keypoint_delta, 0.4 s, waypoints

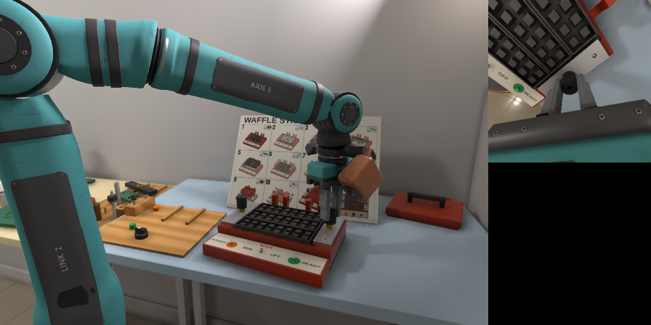R 188 278 637, 0 100 0, 83 0 56, 24. Camera 368, -1 24 97, 100 2 0

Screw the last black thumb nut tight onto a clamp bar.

R500501500517500533482500469
